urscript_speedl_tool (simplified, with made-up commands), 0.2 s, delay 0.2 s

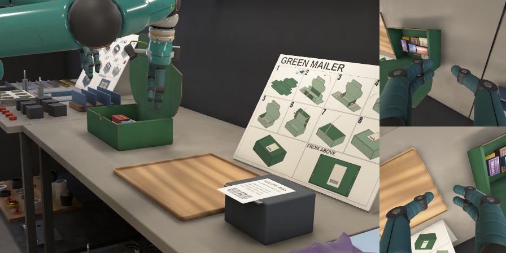R -79 221 1230, -9 98 15, -15 -16 98, 34, tips 0 -25 145, 12 26 146, -12 26 146. L -319 212 1684, 30 86 -40, -40 50 77, 30, tips 0 24 146, 12 -23 147, -12 -23 147. Base. Camera 385, 0 23 97, 100 -1 0

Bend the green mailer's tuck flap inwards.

right: speedl(in_tool([-0.046, 0.056, -0.036, -0.15, -0.23, -0.89]), a=5)
right: rq_move(199)
right: set_thumb([0.000, 0.010, -0.001])
right: set_index([0.000, -0.011, -0.003])
right: set_middle([0.000, -0.005, -0.003])
left: speedl(in_tool([-0.046, -0.071, -0.037, 0.29, 0.20, -0.88]), a=5)
left: rq_move(194)
left: set_thumb([0.000, 0.000, 0.000])
left: set_index([0.000, 0.000, 0.000])
left: set_middle([0.000, 0.000, 0.000])
set_base([0.000, 0.000, 0.00])
